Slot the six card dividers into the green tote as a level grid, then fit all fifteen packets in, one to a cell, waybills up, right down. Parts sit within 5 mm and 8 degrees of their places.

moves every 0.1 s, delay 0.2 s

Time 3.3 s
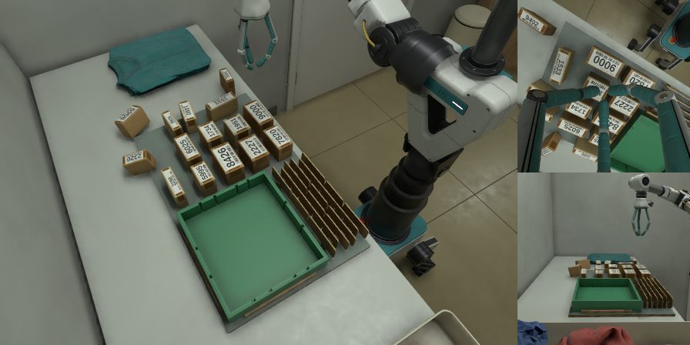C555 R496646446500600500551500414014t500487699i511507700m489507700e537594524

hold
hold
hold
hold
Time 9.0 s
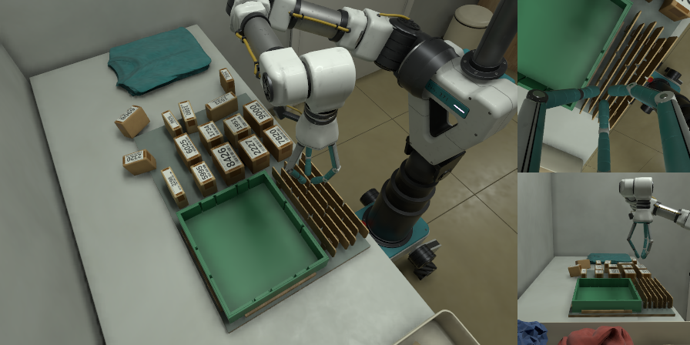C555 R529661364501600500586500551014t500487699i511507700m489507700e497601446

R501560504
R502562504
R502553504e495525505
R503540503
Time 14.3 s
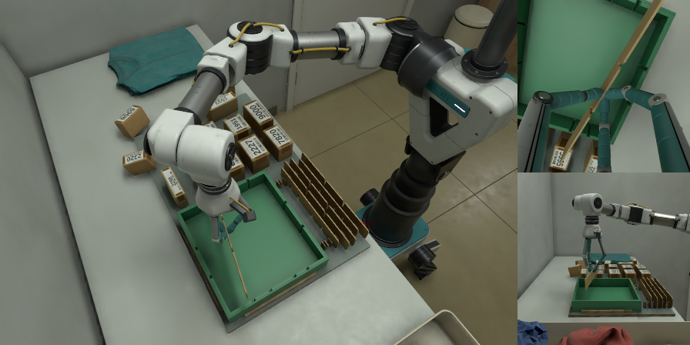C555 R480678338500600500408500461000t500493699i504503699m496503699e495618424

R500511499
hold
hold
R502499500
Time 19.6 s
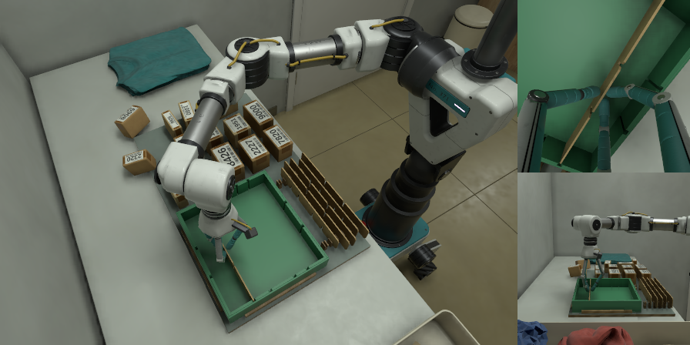C555 R478699337498600499414498449009t500488699i509506699m491506699e494629426

R502493500
R502480500
R503468500
R509465504
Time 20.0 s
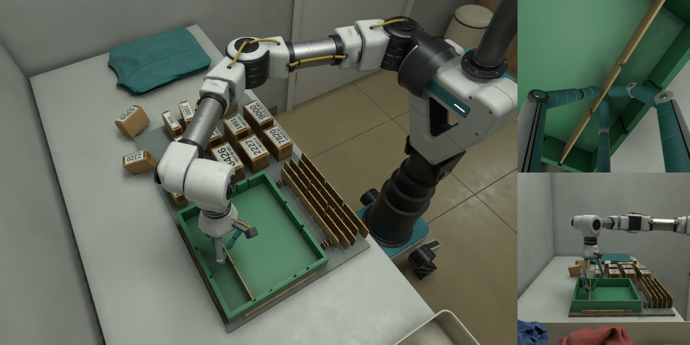C555 R478698337498600499414498449013t500488699i511507699m489507699e494628426

R519470510
R537481521
R554490530
R570496539501500499500e495498538
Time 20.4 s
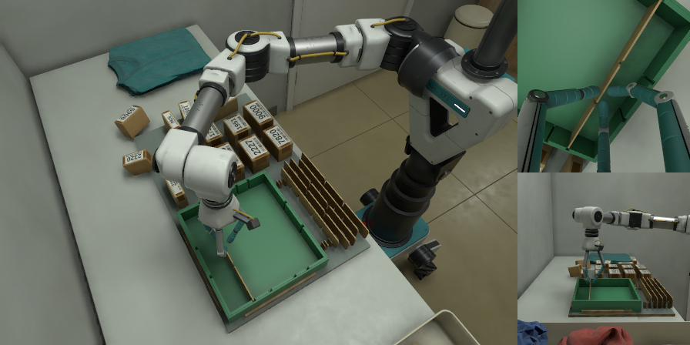C555 R480690338498600499414498449013t500488699i511507699m489507699e494624427

R580498545
R585499548
R586500549501500498500
R583501548
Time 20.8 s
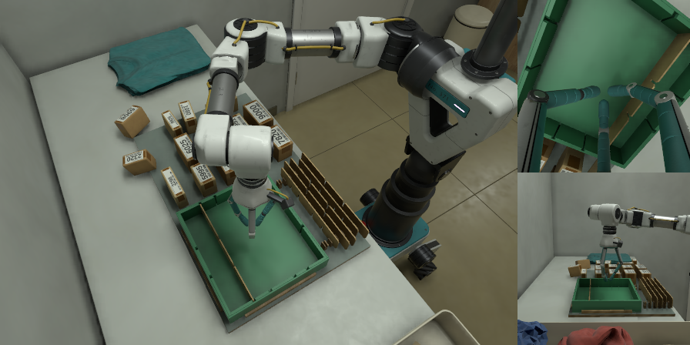C555 R499687349498600498414497449013t500488699i511507699m489507699e493623438

R576504544e500502518
R561508535502500498500e500503511
R544511524e500504505
R526509513
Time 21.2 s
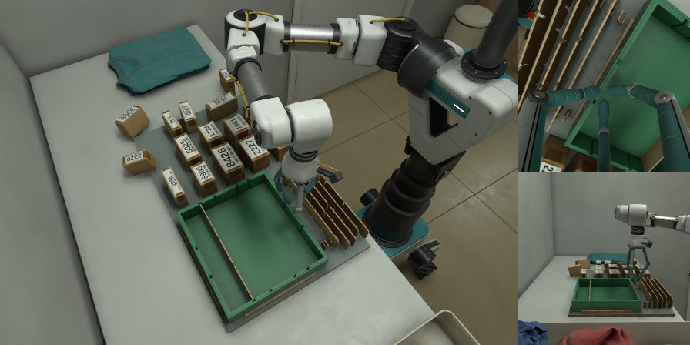C555 R525688364498600498414498449013t500488699i511507699m489507699e492623447

hold
hold
hold
hold
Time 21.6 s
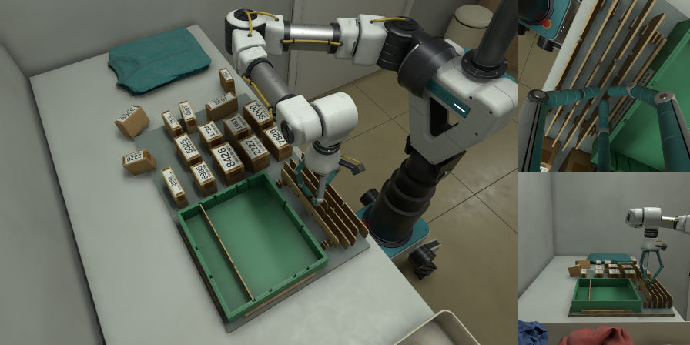C555 R536691371499600500414499449013t500488699i511507699m489507699e492623447

R501499500
R501502500
R501508500
R501512500
R501515500
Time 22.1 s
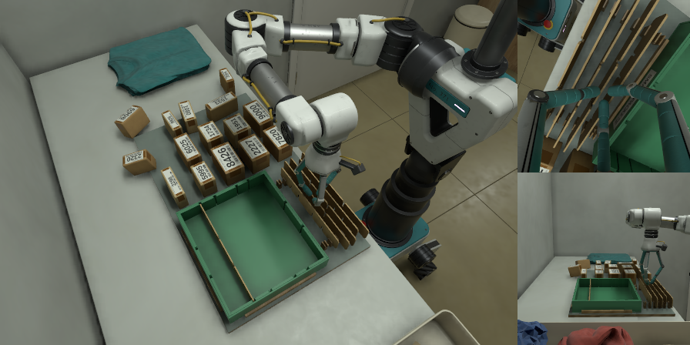C555 R536691371500600500414500449013t500488699i511507699m489507699e492624447

R501512500
hold
hold
hold
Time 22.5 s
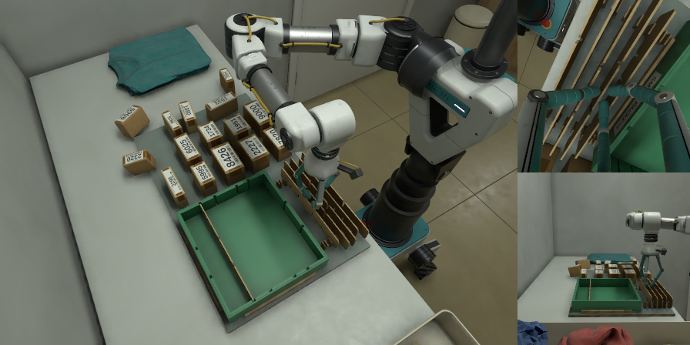C555 R536696371500600500414500449013t500488699i511507699m489507699e492626447

hold
Rt500502500i498498500m502499500
Rt500504500i496497500m504498500
hold
Rt500504500i496498500m504497500
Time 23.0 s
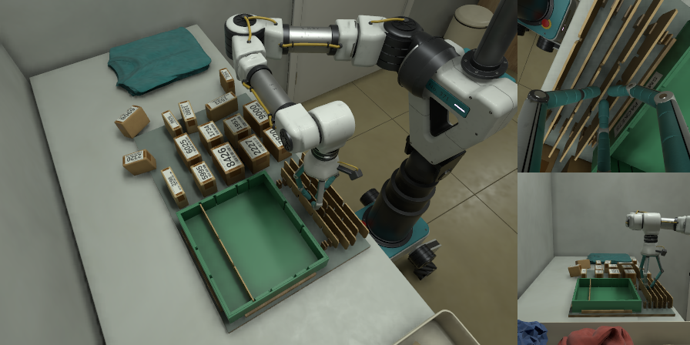C555 R536696371500600500414500449010t500489699i510506699m490506699e492627447

Rt500499500i495497500m504497500
Rm504497500
Rt500504499i496497498m504497498
Rt500513496i487493493m513493494
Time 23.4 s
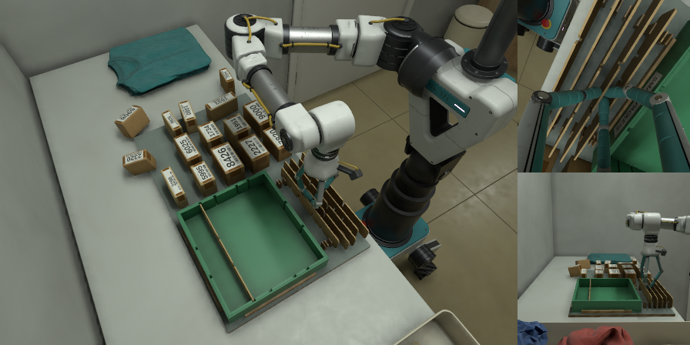C555 R536696371500600500414500449003t500489700i506503700m494503700e492627447

Rt500520492i478488488m521488488
Rt500520491i475485486m524485486
R502498500t500520492i476485487m524485487
R502491500
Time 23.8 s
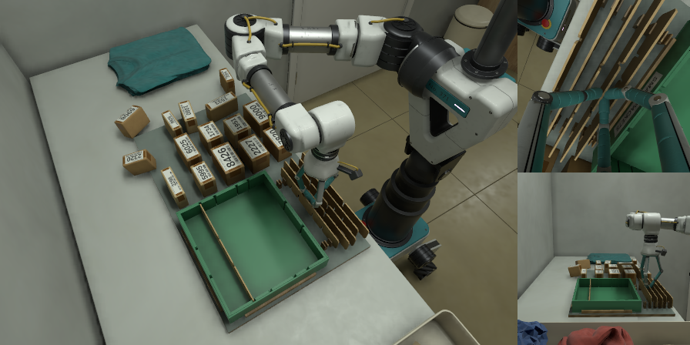C555 R536696371500600500414500449000t500493698i504503699m496503699e492627447

R501481500
R501466499
R500455499
R495458496
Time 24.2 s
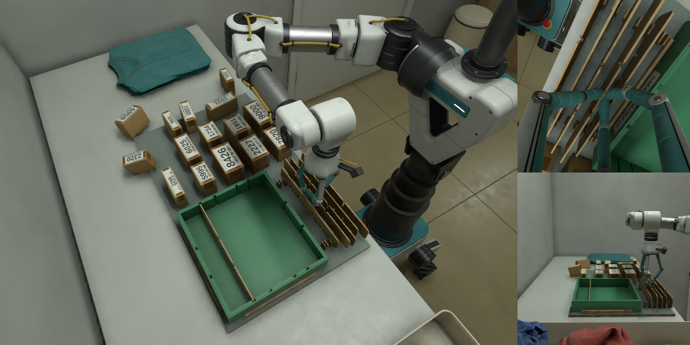C555 R536693371500600500414500449000t500493698i504503699m496503698e492626447

R487469491
R472483482e500493501
R457492474e500498497
R443497466e500500492
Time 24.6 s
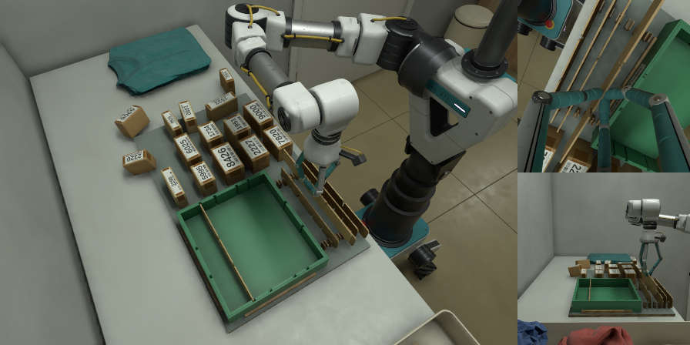C555 R534681370500600500414500449000t500493698i504503699m496503698e492620447

R436498462
R432499460
R431500459
R433503461
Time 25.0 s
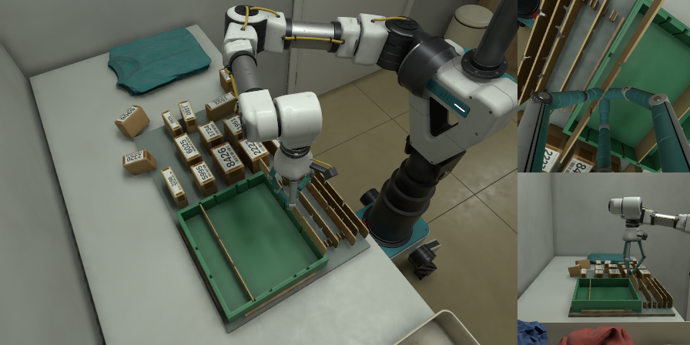C555 R516680359501600501414501449000t500493698i504503699m496503698e493619444

R439507464
R452511472
R466513480
R481510488
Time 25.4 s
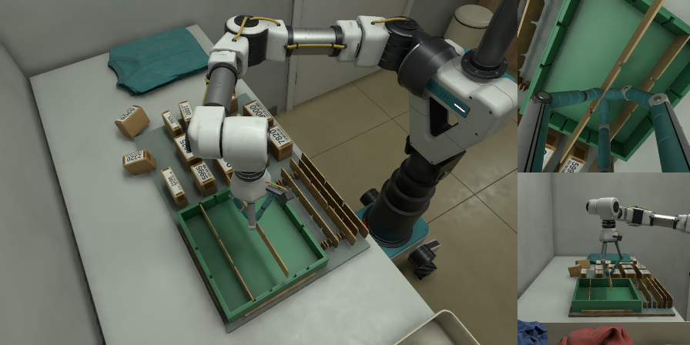C555 R495681347501600501414502449000t500493698i504503699m496503698e493620435

hold
hold
R501500499
hold
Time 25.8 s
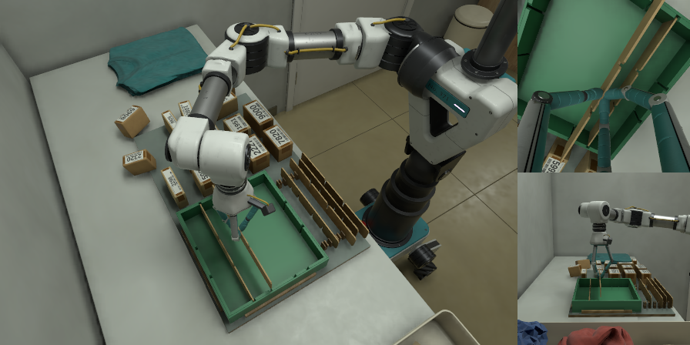C555 R488685343501600500414501449000t500493698i504503699m496503698e494622431

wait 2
R502503500499500501500
R502507500
R502510500
R501509500
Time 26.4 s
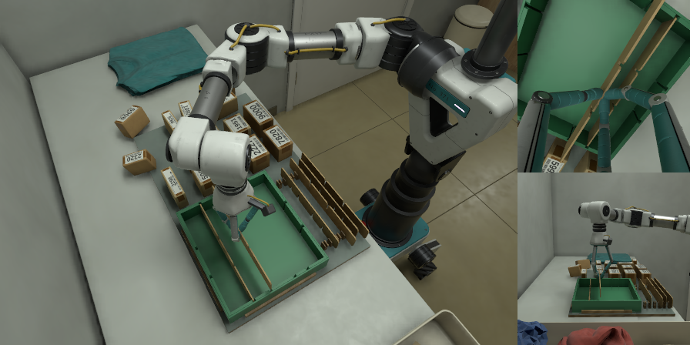C555 R488685342500600500414500449000t500493698i504503699m496503698e494622431

R501508499
R501506500
hold
hold
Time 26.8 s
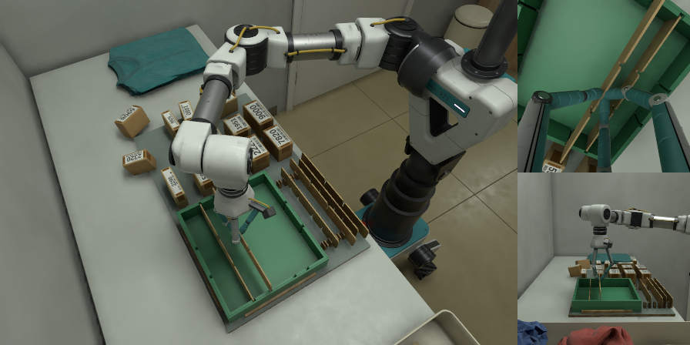C555 R488688342499600499414499449000t500493698i504503699m496503698e493624431

hold
R502499499
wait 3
R500501501
R500503503
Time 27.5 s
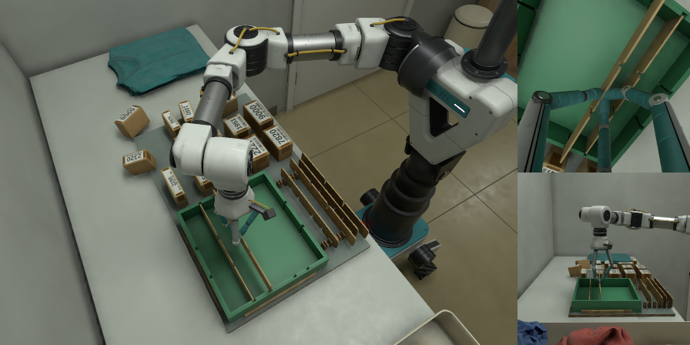C555 R488690342499600499414499449000t500493698i504503699m496503698e493624431

R500505503
R501505501
R502506498
R503507495
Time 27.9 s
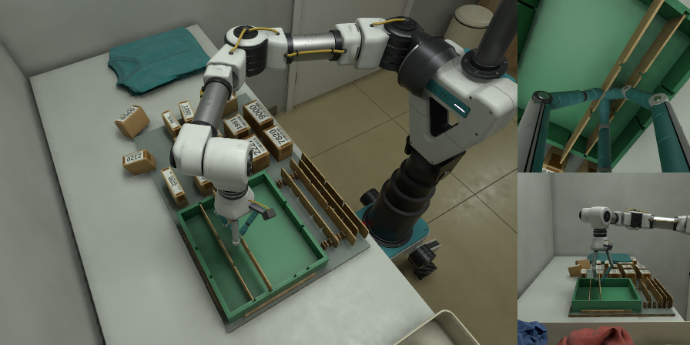C555 R488691343499600499414499449000t500493698i504503699m496503698e493625432

R504507495
R503506497
R501505501
R499505504
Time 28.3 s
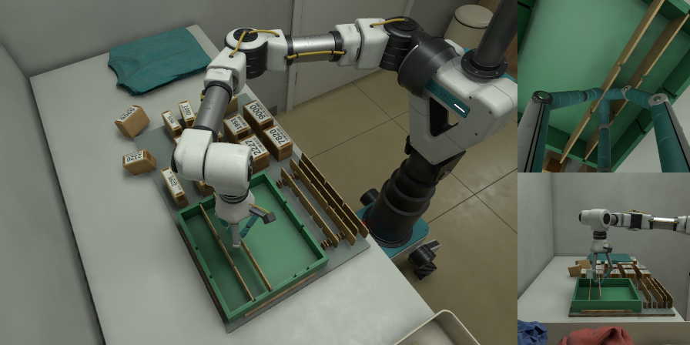C555 R488693342499600500414499449000t500493698i503503699m496503699e493626431

R499505504
R500505502
R502506498
R504507495
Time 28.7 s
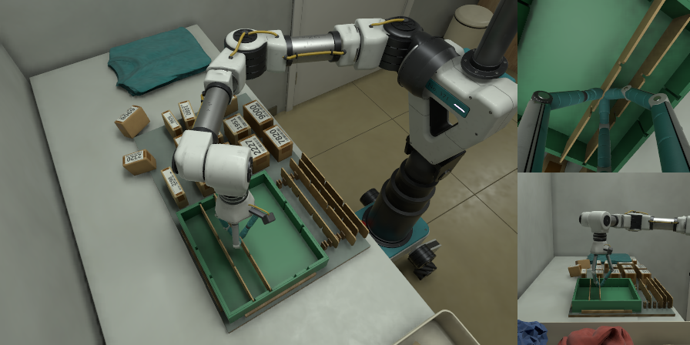C555 R488695343499600499414499448000t500493698i504503699m496503698e493627432

R504507495
R503506496
R502505498
R501505500
